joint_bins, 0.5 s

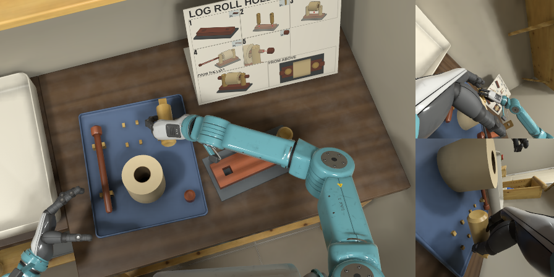R joints 62 21 -77 77 45 -31 -33, 604 -15 74, 62 -4 -78, 12 99 5, 32, tips 17 23 127, 22 69 127, 4 71 128. L joints -8 15 22 105 111 -67 16, 391 232 188, 3 -98 17, -100 -2 9, 96, tips 15 12 123, 21 -106 124, 4 -106 125. Torso joints 350. Base. Camera 78 26 1370, 33 -10 -94, -28 -96 0

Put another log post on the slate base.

104 164 164 179 141 103 212 45 128 128 128 128 128 128 128 128 128 128 128 128 128 128 128 128 255 128 128 128 128 128 128 128 128 128 128 128 128 128
